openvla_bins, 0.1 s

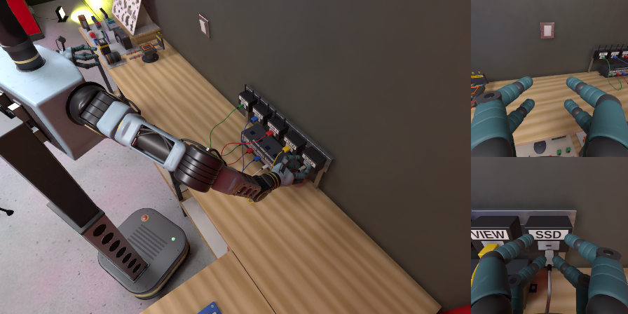R 244 35 1008, 80 -31 52, 58 64 -51, 41, tips 19 -29 131, 19 28 131, -19 11 131, -19 -12 132. L -633 -453 1227, 90 -18 40, 40 72 -57, 44, tips 19 30 131, 19 -30 131, -19 -30 131, -19 30 131. Base. Camera 1852, 0 -62 -79

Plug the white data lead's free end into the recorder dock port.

130 127 129 128 128 128 93 128 128 128 128 128 128 128 128 128 128 128 128 128 128 128 128 128 128 102 128 128 128 128 128 128 128 128 128 128 128 128 128 128 128
